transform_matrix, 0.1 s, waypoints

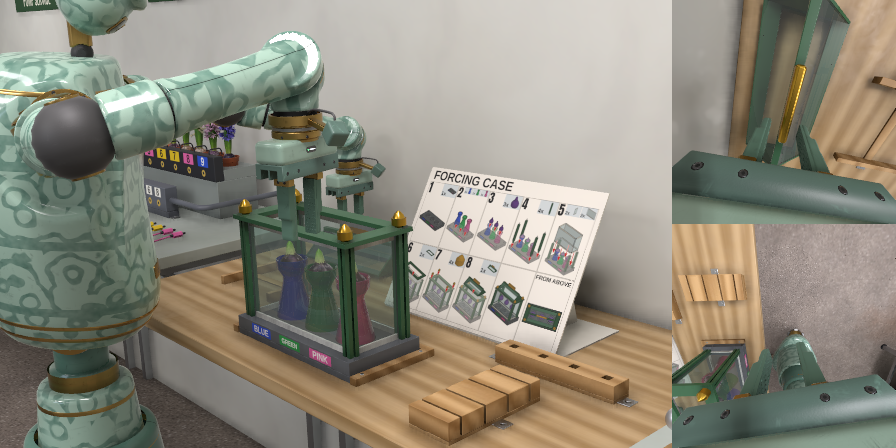R 400 -407 318, -1 0 -100, -70 -72 1, 35. L 554 483 96, 0 0 -100, -82 -58 0, 36. Base. Camera 356 -1519 600, 8 97 -24, 99 -9 -5
right matrix: 0.716 -0.698 -0.007 0.400 -0.698 -0.716 -0.002 -0.407 -0.004 0.006 -1.000 0.318; gripper: 0.035
left matrix: 0.578 -0.816 -0.002 0.554 -0.816 -0.578 -0.001 0.483 0.000 0.002 -1.000 0.096; gripper: 0.036
base: 0.000 0.000 0.000

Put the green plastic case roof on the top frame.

right matrix: 0.710 -0.704 -0.004 0.400 -0.704 -0.710 -0.004 -0.407 0.000 0.006 -1.000 0.318
left matrix: 0.578 -0.816 -0.006 0.554 -0.816 -0.578 0.001 0.482 -0.004 0.004 -1.000 0.086
base: 0.001 0.001 0.000
